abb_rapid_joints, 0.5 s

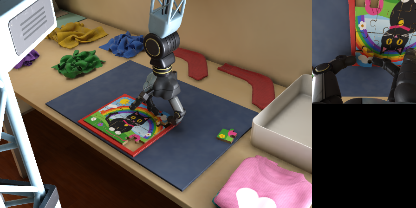R joints 40 77 14 105 -98 12 3, 535 -244 795, 1 1 -100, 52 85 2, 41, tips 0 -33 158, 30 118 163, 0 31 160, -30 115 165. Torso joints 809. Camera -423 -435 1520, 81 18 -56, 19 -98 -4
MoveAbsJ [40.3,76.8,13.5,105.2,-98.0,12.2,2.5], vmax, fine, tool0;
g_MoveTo 40.6;
Set_thumb [0.0,-32.8,158.1];
Set_index [30.3,118.1,162.9];
Set_middle [0.0,31.2,160.1];
Set_ring [-30.3,114.7,165.3];
Set_torso [808.6];

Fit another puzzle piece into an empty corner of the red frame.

MoveAbsJ [41.7,78.3,15.0,105.0,-107.1,14.3,9.6], vmax, fine, tool0;
g_MoveTo 26.1;
Set_thumb [0.0,-30.6,157.2];
Set_index [30.3,117.9,163.2];
Set_middle [0.0,28.3,158.8];
Set_ring [-30.3,114.4,165.5];
